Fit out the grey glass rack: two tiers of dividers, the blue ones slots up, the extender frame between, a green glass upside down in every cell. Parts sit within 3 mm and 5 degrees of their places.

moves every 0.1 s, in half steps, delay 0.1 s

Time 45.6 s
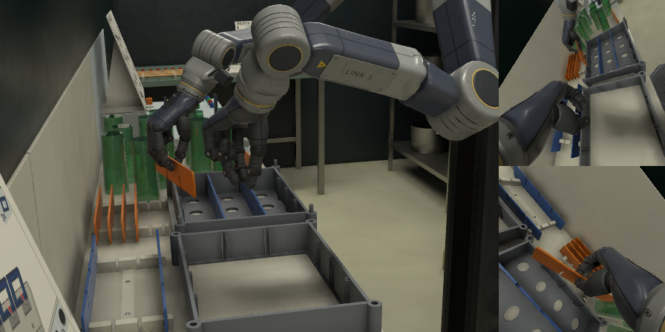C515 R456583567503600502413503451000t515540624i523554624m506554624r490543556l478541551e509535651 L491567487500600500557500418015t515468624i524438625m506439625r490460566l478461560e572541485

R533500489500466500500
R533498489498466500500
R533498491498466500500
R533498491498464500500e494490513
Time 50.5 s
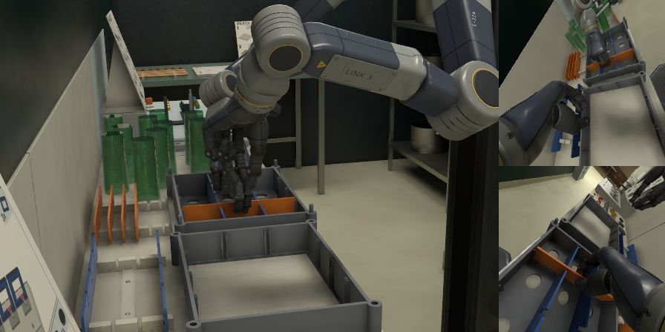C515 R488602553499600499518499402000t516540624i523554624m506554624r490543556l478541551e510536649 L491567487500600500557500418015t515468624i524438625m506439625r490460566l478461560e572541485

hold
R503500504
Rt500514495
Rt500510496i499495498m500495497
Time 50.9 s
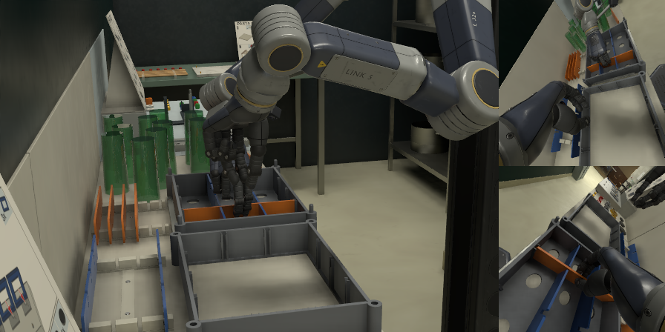C515 R488603553499600498518499402000t516540624i523554624m506554624r490543556l478541551e510536649 L491567487500600500557500418015t515468624i524438625m506439625r490460566l478461560e572541485

Rt500504499i500498499m500498499
Rt500499500i500501500m500501500
Rt500498500i500502500m500502500
Rt500497500i500503500m500503500
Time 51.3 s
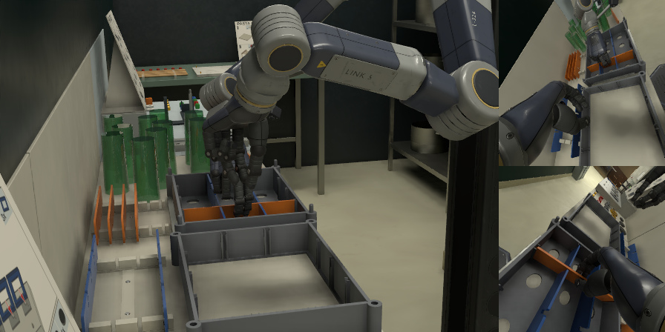C515 R488603553499600498518499402002t515538624i523556624m506555624r490543556l478541551e510536649 L491567487500600500557500418015t515468624i524438625m506439625r490460566l478461560e572541485

Rt500496500i500504500m500504500
Rm500504500r500499501l500499501
Rt500497501i500502501m500503501r500499502l501498503
Rt500497500i500502501m500502501r500498506l500498505
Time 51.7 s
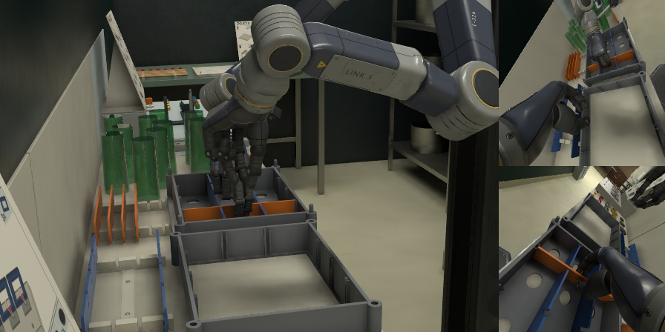C515 R488603553499600499518499402010t515535624i523560624m507560624r490542557l478541552e510536649 L491567487500600500557500418015t515468624i524438625m506439625r490460566l478461560e572541485

Rt500498500r500499504
Rm500501500r500497504l500500502
Rr500498503l501500502
R502496502r500499503
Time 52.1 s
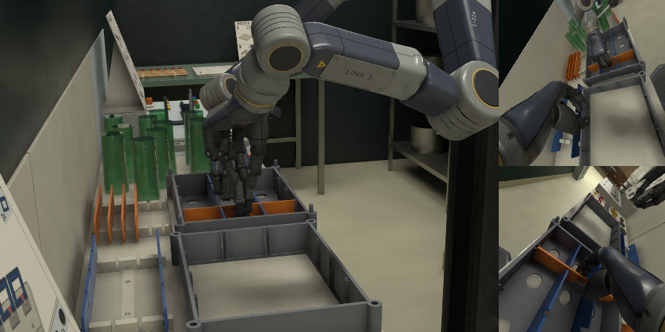C515 R488603553499600499518499402014t515532624i523561625m507561625r490539562l478539556e510536649 L491567487500600500557500418015t515468624i524438625m506439625r490460566l478461560e572541485

R502478502
R500458502500502500500i500501500r500501501l500500502e485484509
R493454505498506498500r500501501e488484514
R485462509496512499500r500501501e497490517
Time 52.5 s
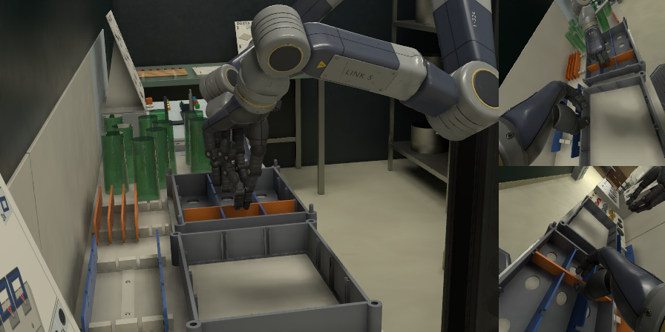C515 R488597553499600498517499402014t515532624i523562625m507562625r490539565l479539559e509535650 L491567487500600500557500418015t515468624i524438625m506439625r490460566l478461560e572541485

R477474510494522499500e506500521
R470486513492528499500r500500501e514508522
R466494514490532500500e520514523
R464496514488534500500e524516520
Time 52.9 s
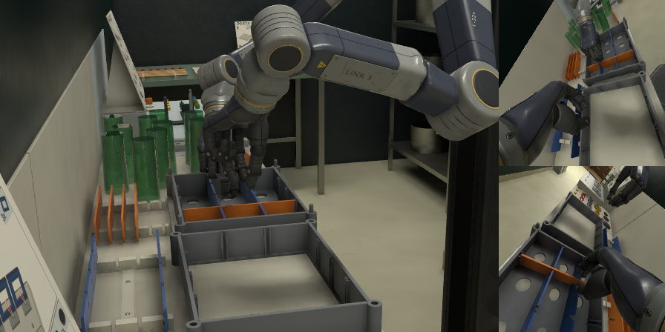C515 R482593555499600493500493400015t515532624i523562625m507562625r490540566l478539559e510534655 L491567487500600500557500418015t515468624i524438625m506439625r490460566l478461560e572541485

R464498516488534502500e523516518
R464500514488534502500
R466500514488534504500
R466500514490534504500
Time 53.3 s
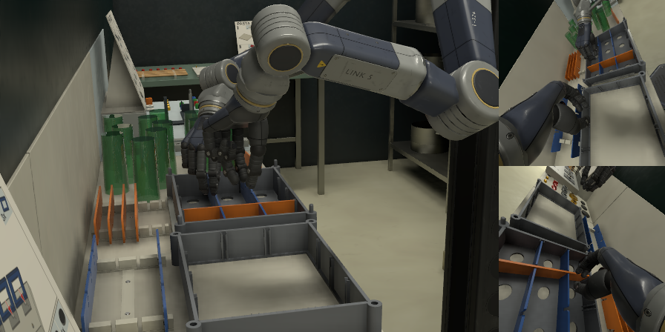C515 R473593558496599485475484405015t515532624i523562625m507562625r490540566l478539559e515538659 L491567487500600500557500418015t515468624i524438625m506439625r490460566l478461560e572541485

R464498514490532504500
R464498514489534506500
R466500514491534506500
R466500514491534506500
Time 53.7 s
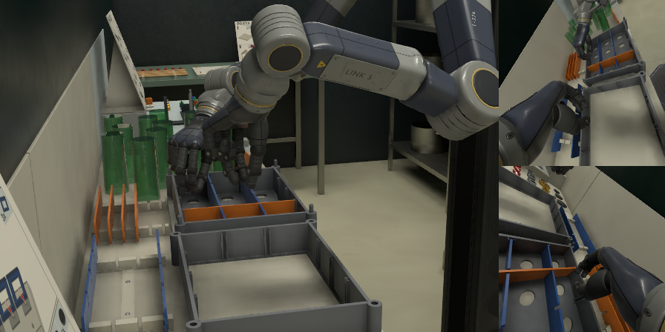C515 R465593560488597479452476416015t515532624i523562625m507562625r490540566l478539559e523544659 L491567487500600500557500418015t515468624i524438625m506439625r490460566l478461560e572541485

R465500512491534508500
R465500512491534508500
R466500514493534509500
R466498514493534509500
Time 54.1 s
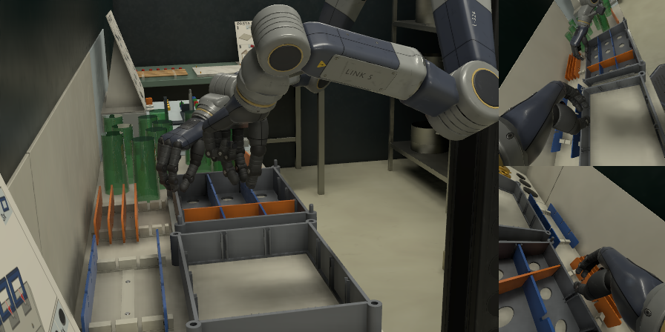C515 R456593563478595477434469432015t515532624i523562625m507562625r490540566l478539559e532550654 L491567487500600500557500418015t515468624i524438625m506439625r490460566l478461560e572541485

R467500511493534509500
R467500511493534509500
R465500512494534511500
R466500514496534511500
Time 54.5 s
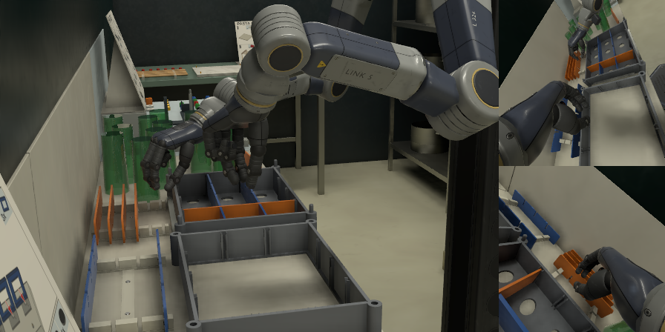C515 R448593565467592480421461453015t515532624i523562625m507562625r490540566l478539559e540555646 L491567487500600500557500418015t515468624i524438625m506439625r490460566l478461560e572541485

R467502511496534511500
R467500511496534511500
R469500509498530511500
R473502508498526511500
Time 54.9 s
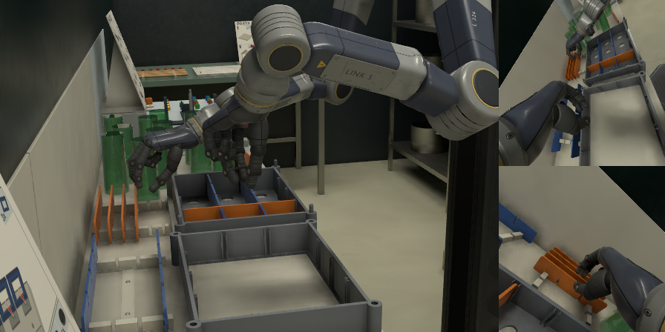C515 R440593568456589487415454475015t515532624i523562625m507562625r490540566l478539559e541556638 L491567487500600500557500418015t515468624i524438625m506439625r490460566l478461560e572541485

R481510507497518507500
R491516506499510504500
R497510505
R500502502
